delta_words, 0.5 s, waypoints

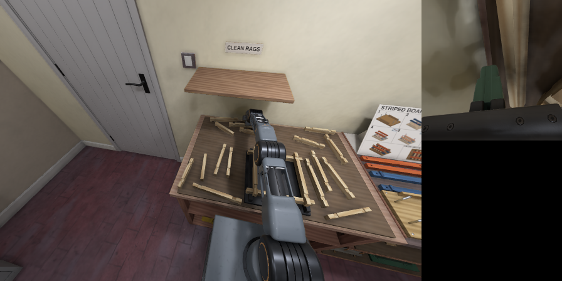R 260 641 772, 4 74 67, -5 67 -74, 0. Base. Camera 1506, 0 74 67, 100 0 0

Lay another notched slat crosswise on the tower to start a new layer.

R right 1 down 15 near 2 tipnear 1 open 1 B500500500
